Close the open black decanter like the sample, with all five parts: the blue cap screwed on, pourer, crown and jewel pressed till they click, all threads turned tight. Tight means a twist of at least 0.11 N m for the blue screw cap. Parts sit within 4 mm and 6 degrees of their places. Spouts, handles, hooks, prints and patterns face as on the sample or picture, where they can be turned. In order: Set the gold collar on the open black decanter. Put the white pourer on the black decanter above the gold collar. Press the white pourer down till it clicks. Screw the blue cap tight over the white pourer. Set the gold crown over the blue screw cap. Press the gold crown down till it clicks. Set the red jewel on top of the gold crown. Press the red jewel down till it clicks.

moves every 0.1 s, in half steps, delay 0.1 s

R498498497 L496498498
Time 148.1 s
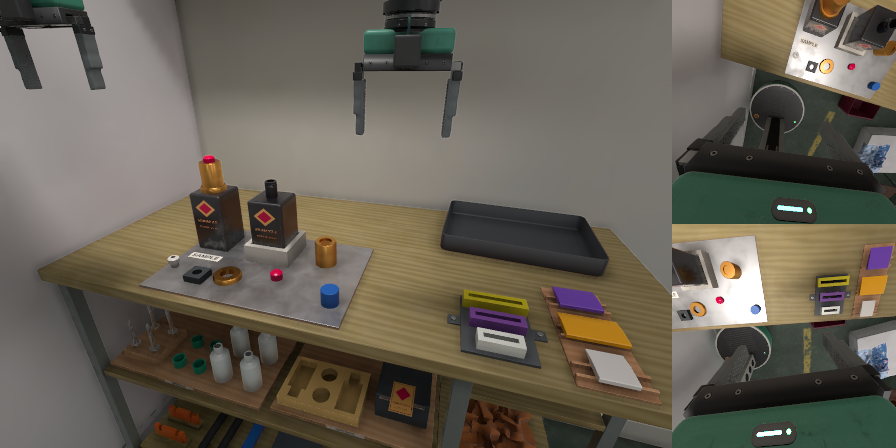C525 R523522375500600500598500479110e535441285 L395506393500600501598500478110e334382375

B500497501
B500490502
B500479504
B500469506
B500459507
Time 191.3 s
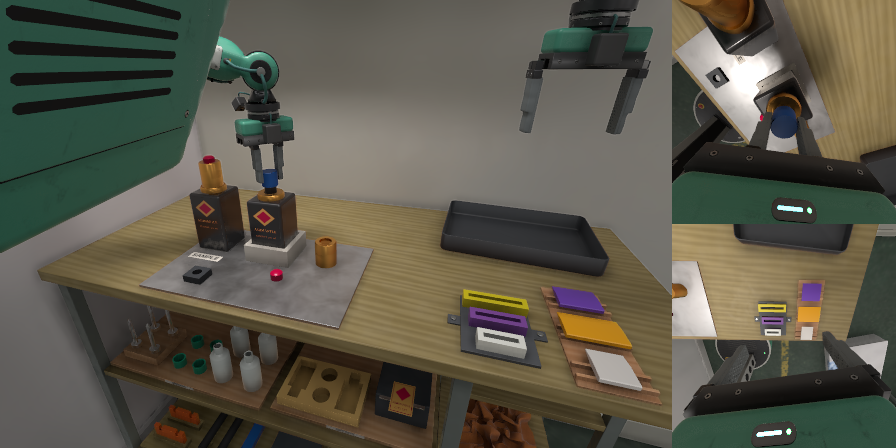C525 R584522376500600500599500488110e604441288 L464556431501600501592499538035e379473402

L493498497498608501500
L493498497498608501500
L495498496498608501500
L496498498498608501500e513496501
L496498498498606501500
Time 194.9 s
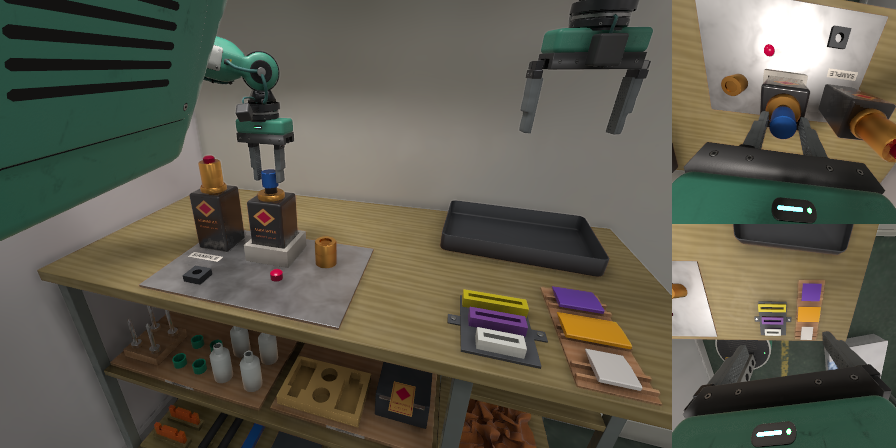C525 R584522376500600500599500488110e604441288 L464556431500600500401500516045e379474402

L499500498501392502500e504502500
L496500498501392502500
L496498498501396502500
L497496499500410500500
L499498498500434500500
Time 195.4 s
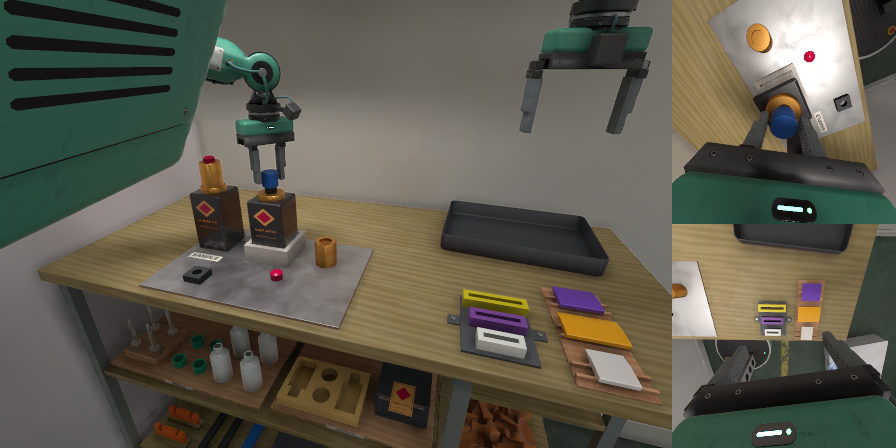C525 R584522376500600500599500488110e604441288 L464556431500600500431500428045e379475402

L498498497500464500500
L498498497
L497498499500498500500
hold
L498498497502502499485
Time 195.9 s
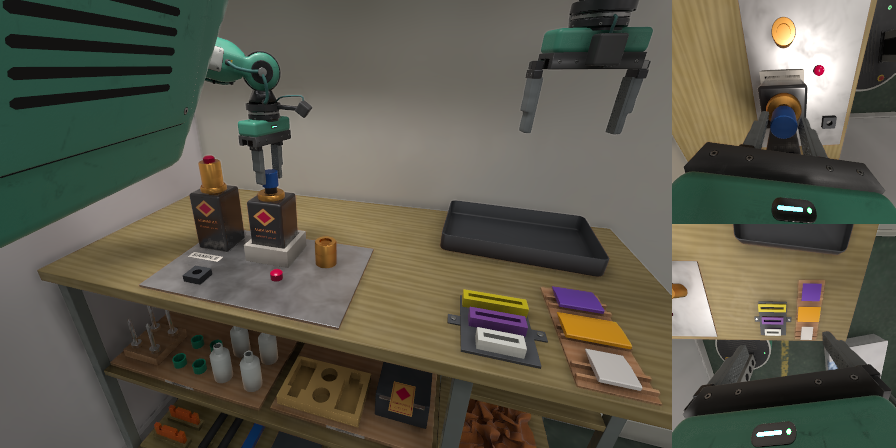C525 R584522376500600500599500488110e604441288 L464556431500600500449500414045e379475402

L498498497502510499500
L496498498500520500500
L496498498500542500500
L498498497500564500500
L498498497500584500500
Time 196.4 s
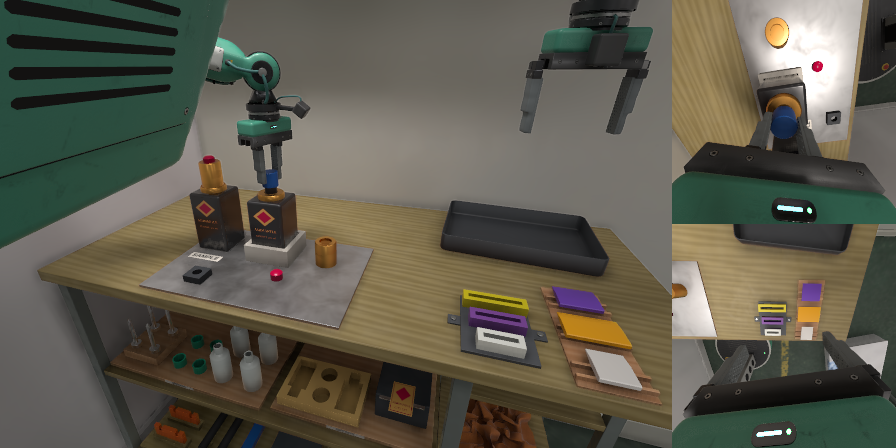C525 R584522376500600500599500488110e604441288 L464556431500600500431500428035e379475402

L498498497499598498500e508492502
L496498498499606498500
L496498498499606498500
L496498498499608498500
L498498497499608498500
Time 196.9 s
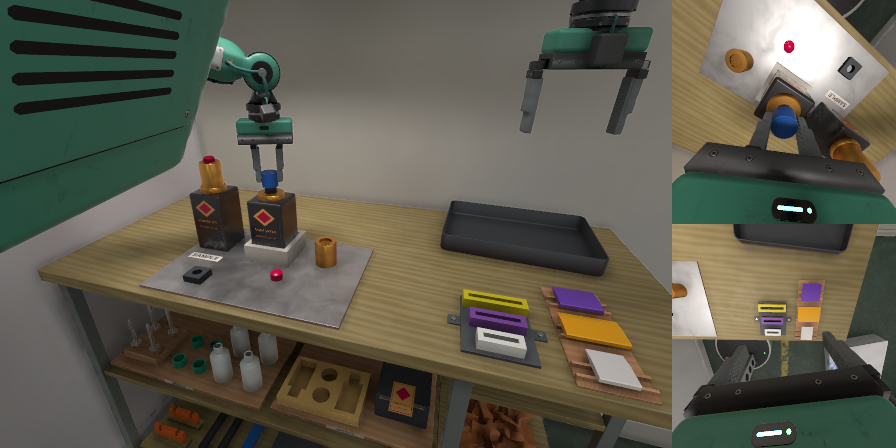C525 R584522376500600500599500488110e604441288 L464556431500600500400500510035e379474402

L498498497499608498500
L498498497499606498500
L498498497497606499500
L496498498497608499500
L496498498497608499500
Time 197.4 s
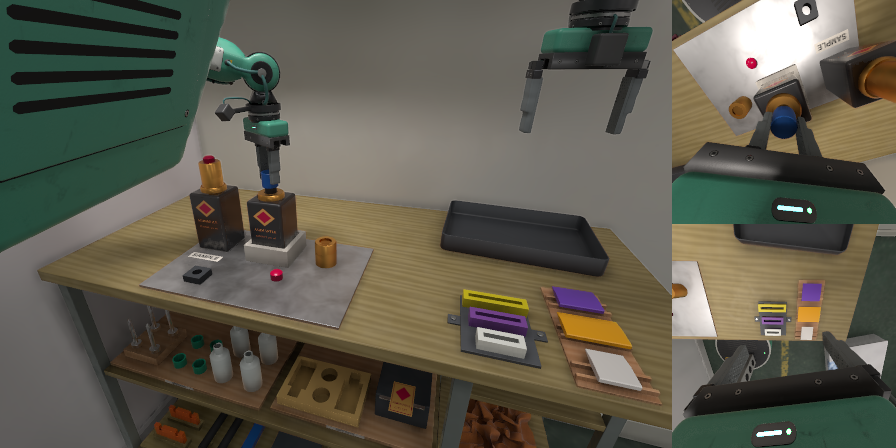C525 R584522376500600500599500488110e604441288 L464556431500600501453499588035e379474402

L497498499497608499500
L497498499497606499500
L496498498497606499500e507496500
L496498498497608499500
L496498498497608499500
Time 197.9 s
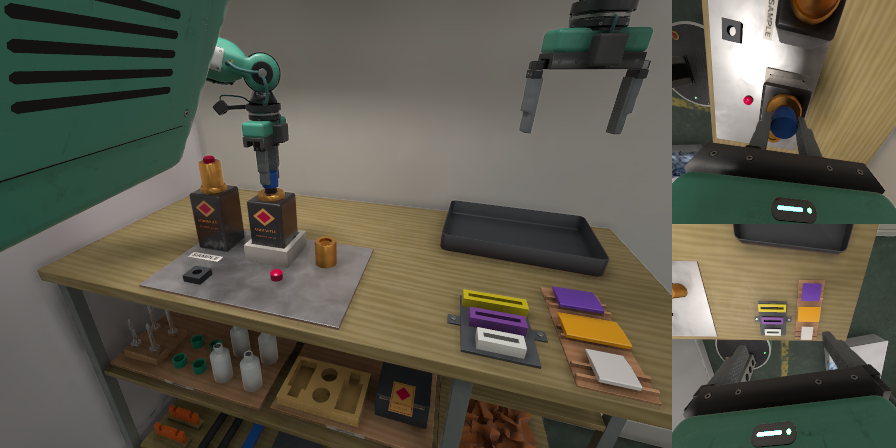C525 R584522376500600500599500488110e604441288 L464556431500600501547499588035e379473402

L496500498497608499500
L496500498497606499500
L496500498498606501500
L496498498498606501500
L496498498498608501500
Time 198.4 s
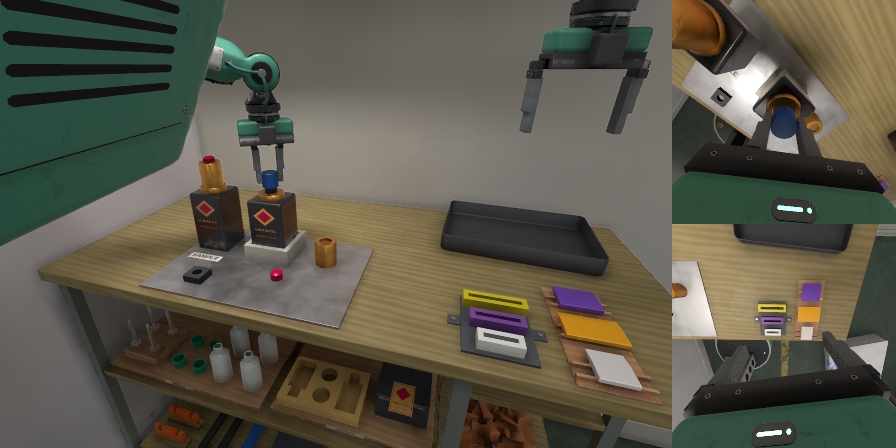C525 R584522376500600500599500488110e604441288 L464557431500600500600500509035e379473402

L497498499498608501500
L497498499500606500500
L497498499500604500500
L497498499500588500500
L497498499500566500500e507494500
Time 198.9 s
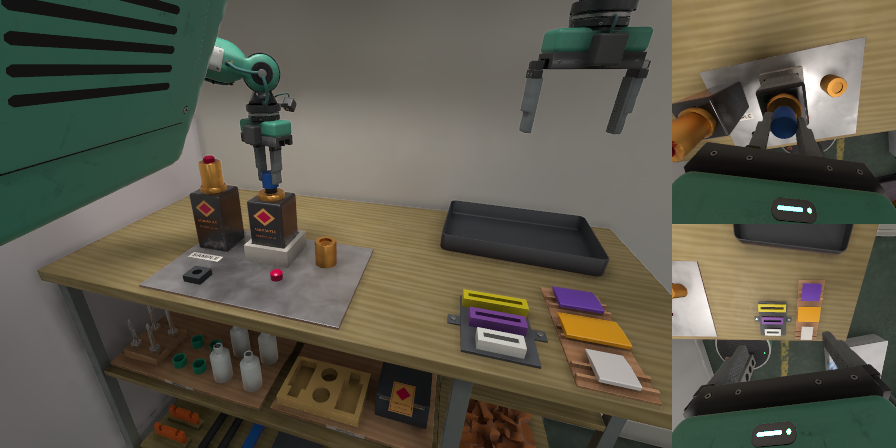C525 R584522376500600500599500488110e604441288 L464557431500600500565500424035e380474402

L497498499500536500500
hold
hold
hold
L496498498501494502510
